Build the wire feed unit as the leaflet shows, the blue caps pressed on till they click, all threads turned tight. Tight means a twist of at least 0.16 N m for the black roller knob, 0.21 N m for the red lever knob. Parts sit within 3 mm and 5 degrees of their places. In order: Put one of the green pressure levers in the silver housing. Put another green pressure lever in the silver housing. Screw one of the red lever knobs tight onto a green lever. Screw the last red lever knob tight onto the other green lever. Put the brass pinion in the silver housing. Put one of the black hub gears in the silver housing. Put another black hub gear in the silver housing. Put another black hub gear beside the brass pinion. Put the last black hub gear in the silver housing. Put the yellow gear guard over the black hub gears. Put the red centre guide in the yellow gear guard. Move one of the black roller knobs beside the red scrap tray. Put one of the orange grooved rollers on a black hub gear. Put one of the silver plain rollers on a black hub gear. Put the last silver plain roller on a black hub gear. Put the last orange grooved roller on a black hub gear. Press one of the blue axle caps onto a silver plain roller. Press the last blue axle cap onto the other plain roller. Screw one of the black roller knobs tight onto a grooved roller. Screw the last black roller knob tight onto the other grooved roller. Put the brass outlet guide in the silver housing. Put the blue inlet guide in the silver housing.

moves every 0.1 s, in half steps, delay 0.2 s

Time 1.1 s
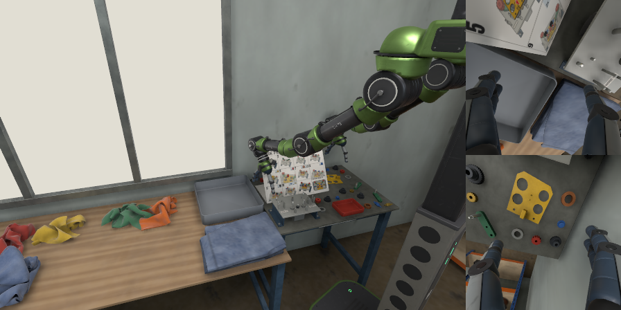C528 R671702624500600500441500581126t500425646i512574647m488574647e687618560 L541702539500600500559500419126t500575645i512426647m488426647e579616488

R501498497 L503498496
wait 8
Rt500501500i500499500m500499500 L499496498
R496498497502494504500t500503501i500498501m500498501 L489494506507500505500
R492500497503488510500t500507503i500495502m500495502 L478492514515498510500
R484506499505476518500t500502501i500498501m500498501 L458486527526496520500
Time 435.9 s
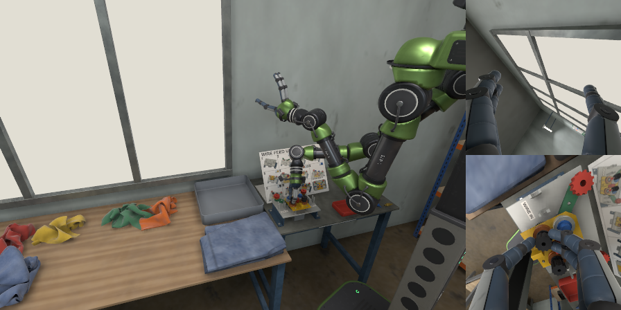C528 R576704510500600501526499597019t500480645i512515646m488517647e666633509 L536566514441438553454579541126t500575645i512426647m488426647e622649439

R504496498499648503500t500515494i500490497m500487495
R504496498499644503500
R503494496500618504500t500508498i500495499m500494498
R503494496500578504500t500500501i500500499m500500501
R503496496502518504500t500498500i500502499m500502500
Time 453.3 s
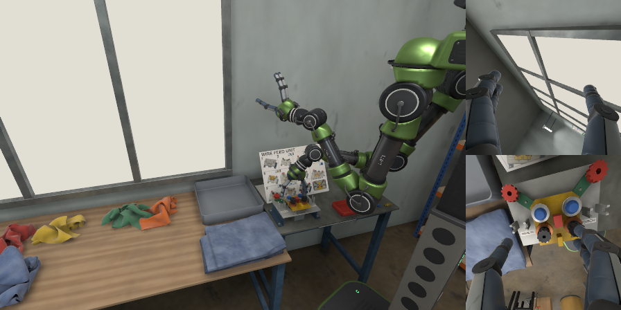C528 R576696512498600501599501516119t500431648i512567649m488568648e680642503 L536566514441438553454579541126t500575645i512426647m488426647e622649439

Rm500501500
B499503500
B498510500
B496521500
B494532500
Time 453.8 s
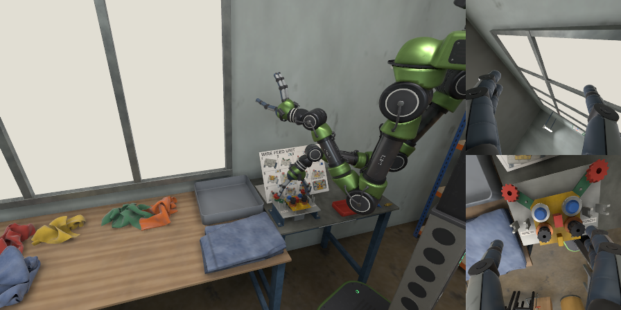C528 R575696511498600500599502516126t500425646i512574647m488574647e679642501 L536566514442438553454579541126t500575645i512426647m488426647e621649437

B492543500
B491551501
B490557501
B489560500
B489560500
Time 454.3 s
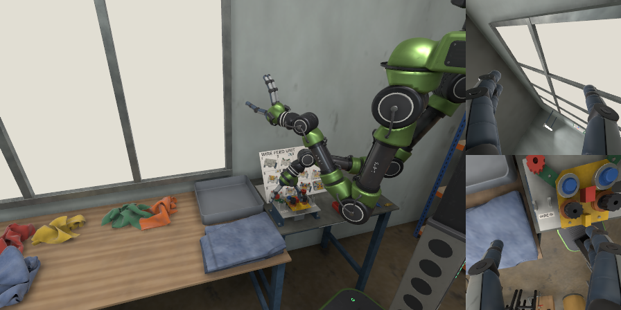C528 R559696494498600501599502516126t500425646i512574647m488574647e663642485 L520566496441438552454579541126t500575645i512426647m488426647e605649421

B489559500
B490555500
B491549500
B493541501
B494532501
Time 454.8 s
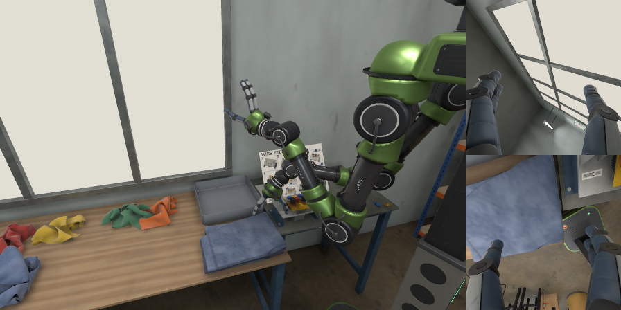C528 R538696472499600501599501516126t500425646i512574647m488574647e643642463 L499566474441438553454579541126t500575645i512426647m488426647e584649399

B496521500
B498510500
hold
hold
hold
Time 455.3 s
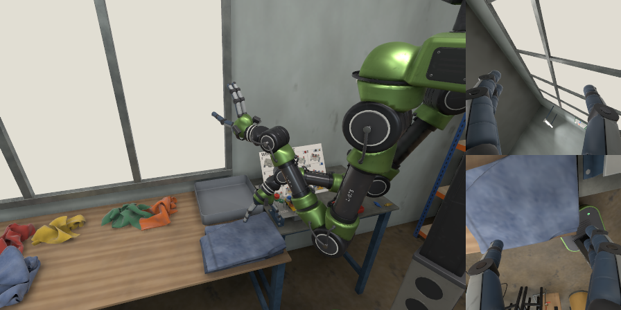C528 R531696465498600501599501516126t500425646i512574647m488574647e636642456 L492566467441438553454579541126t500575645i512426647m488426647e577649392

hold
hold
hold
hold
hold
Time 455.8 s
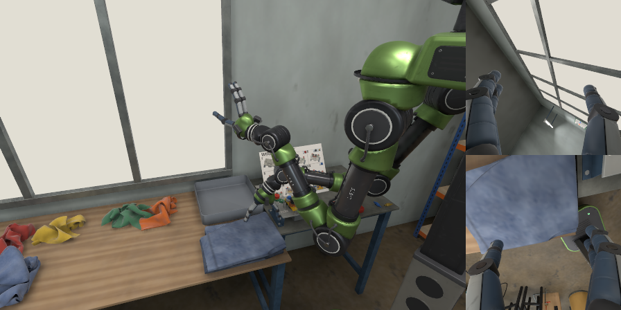C528 R531696465498600501599501516126t500425646i512574647m488574647e636642456 L492566467441438552454579541126t500575645i512426647m488426647e578649392

hold
R516484505500496500500t500501500i500499500m500499500
R533474512500492500500t500504500i500497500m500496500
R566476526500484500500t500505502i500496502m500496502
R597488539500478500500t500502500i500497500m500498500
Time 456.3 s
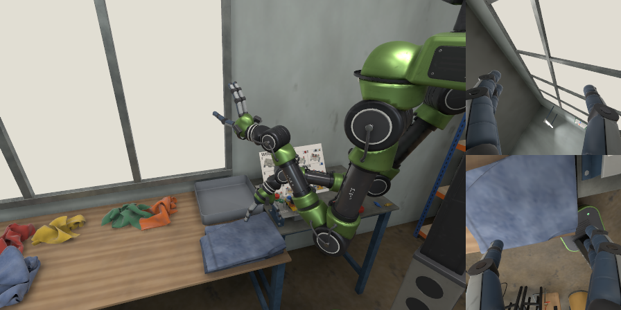C528 R533694465498600501598501518126t500427646i512572647m488572647e637642456 L492566467441438553454579541126t500575645i512426647m488426647e578649392

R624502550500472500500t500502501i500497501m500498501
R634512554498468501500t500509502i500493501m500493501
R638516556498466501500t500503499i500497499m500498499
R638520556498466501500t500505499m500495499
R637520555500466500500t500499498i500499499m500499499
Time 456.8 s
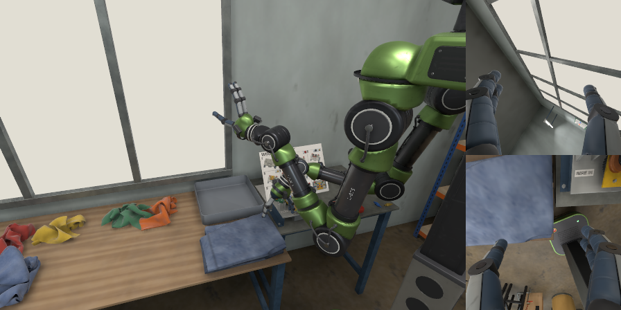C528 R555694474498600500594502535114t500435648i512565648m488566648e656648456 L492566467441438553454579541126t500575645i512426647m488426647e578649392

R637520555500466500500t500502499i500497499m500497499
R637520555500466500500t500503499i500496499m500497499
R637518555500468500500t500504500i500496500m500496500
R635520556500468500500t500504500i500495500m500495500
R635520556499468498500t500505500i500494500m500495500
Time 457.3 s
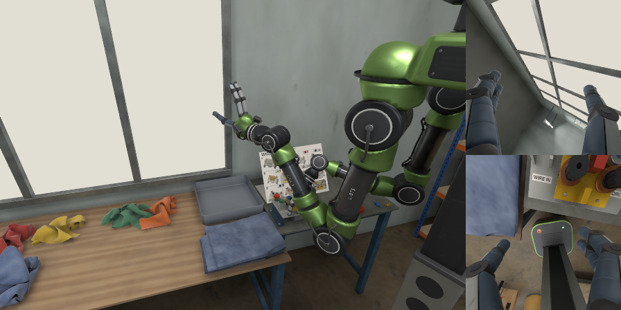C528 R582698485496600499583504556106t500438646i512561646m488561647e673650451 L492566467441438553454579541126t500575645i512426647m488426647e578649392

R635520556501466497500m500496500
R638520556501466497500t500505500i500494500m500495500
R638520556501466497500t500505500i500494500m500495500
R638520556501468497500t500505500i500494500m500495500
R637520555508472498500t500505500i500494500m500495500
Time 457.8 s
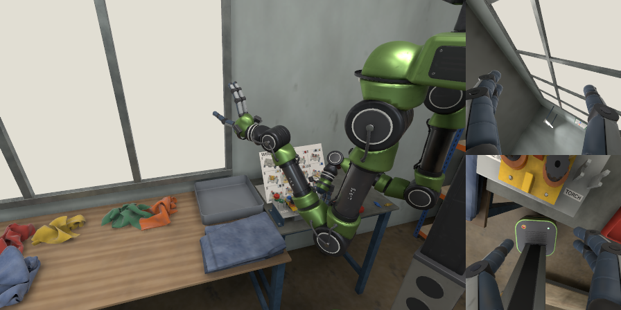C528 R610702495496600498568504573092t500445646i512553646m488554647e680649444 L492566467441438553454579541126t500575645i512426647m488426647e577649392

R639520554515478499500t500505500i500494500m500495500
R638522552526482498500t500505500i500494500m500495500
R638520552533482494500t500505500i500494497m500495500
R638522552537480489500t500505499i500495495m500495499
R638520552538476487500t500505497i500495493m500495497
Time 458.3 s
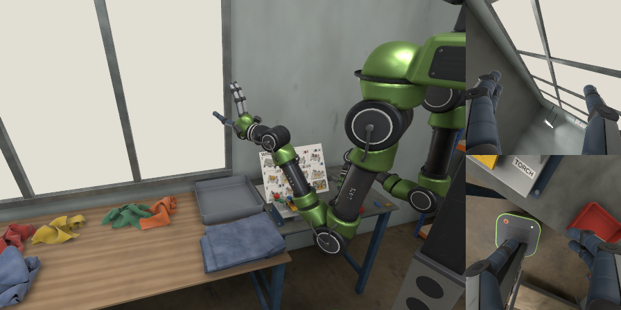C528 R637707505496600508555496583076t500452646i512544646m488547647e680648435 L492566468441438553454579541126t500575645i512426647m488426647e577649392

R639520554535472484500t500505495i500496494m500495495
R639520554530466480500t500505493i500495493m500495493
R640522555525462478500t500505493i500496494m500495493
R640522555519456476500t500505493i500496493m500496493
R640522555512454476500t500505493i500497495m500496493
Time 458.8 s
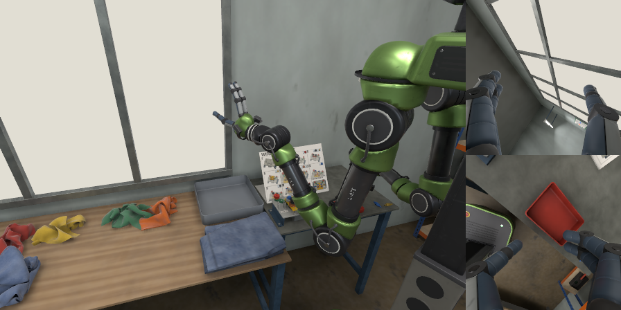C528 R664710516500596530536472589059t500461638i512535635m488538639e675647429 L492566467441438553454579541126t500575645i512426647m488426647e577649392

R641520557505450475500t500505493i500495497m500496493
R641520557496450475500t500505496m500495496
R640518560488452477500t500505498i500495500m500495498
R640518560481454481500t500504499i500495500m500495499
R640518560476456483500t500506500i500495500m500495500
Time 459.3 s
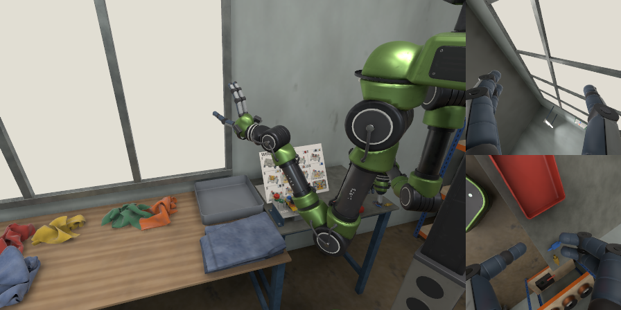C528 R691715526502595533501467595045t500468630i512529630m488531631e671649440 L492566467441438553454579541126t500575645i512426647m488426647e577649392

R637520559468462487500t500505500i500495500m500495500
R629524557466468491500t500505500m500495500
R603526545466480495500t500502499i500499500m500499500
R571528533471490497500t500505498i500497499m500497499
R539526518478498498500t500502500i500499500m500498500
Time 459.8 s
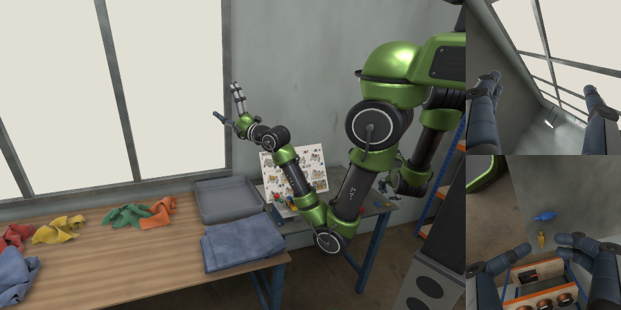C528 R716720536502599514476487596031t500475629i512523630m488524630e679649466 L493566468441438553454579541126t500575645i512426647m488426647e577649392

R518520509486502498500t500503499i500498499m500498499
R507512501t500499501i500500501m500499501
hold
hold
hold
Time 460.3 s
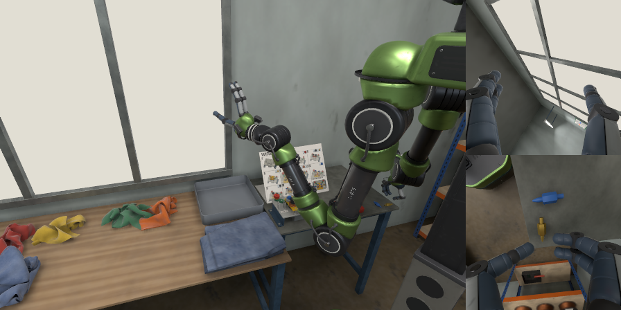C528 R721724538502600503475497597028t500477629i512522631m488522631e684646476 L493566468441438553454579541126t500575645i512426647m488426647e578649392

hold
hold
hold
hold
R499498498
hold
R496500497
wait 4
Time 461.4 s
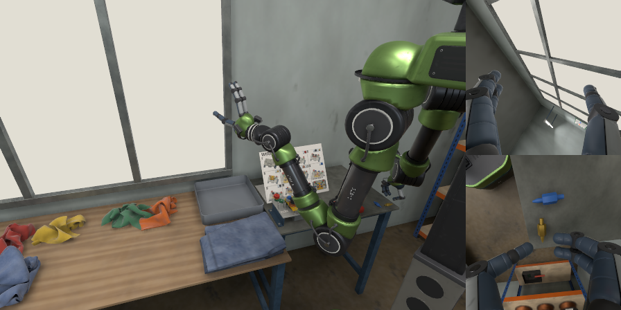C528 R721724538502600503475497597028t500477629i512522631m488522631e684646476 L493566468441438553454579541126t500575645i512426647m488426647e577649392

R498512496494506501500
R495526496489510501500
R495544496487510500500
R496556497487508500500
R498558496
R498550496
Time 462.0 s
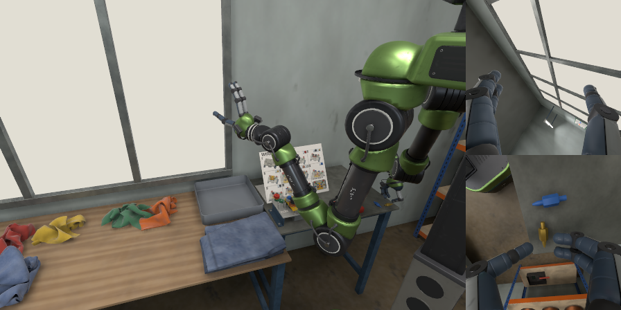C528 R720730537501600497480503598028t500477629i512522631m488522631e686644481 L493566468441438553454579541126t500575645i512426647m488426647e577649392

R498536496
R498524496t500504500i500495500m500495500
R501512497500502500500t500509500i500492500m500492500
R501506497t500503499i500498499m500498499
Rt500506497i500496498m500495498
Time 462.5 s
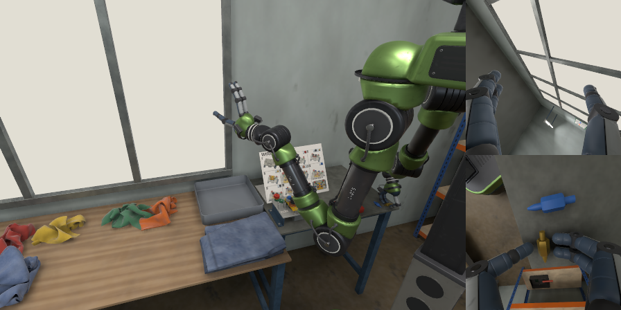C528 R720738537501600495481506598021t500481629i512518631m488518631e688642487 L493566468441438553454579541126t500575645i512426647m488426647e578649392

Rt500508495i500493497m500493497
hold
hold
Rt500506498
Rt500503499i500497499m500497499
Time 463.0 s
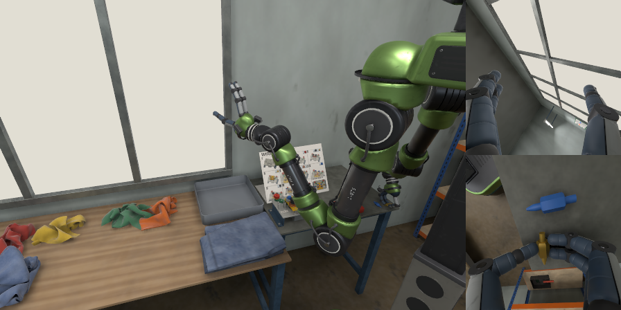C528 R720738537501600494482506598012t500485627i512514629m488514629e688641487 L493566468441438553454579541126t500575645i512426647m488426647e578649392

hold
hold
R499496498
R499494498
R499488498
R501482497502498499500
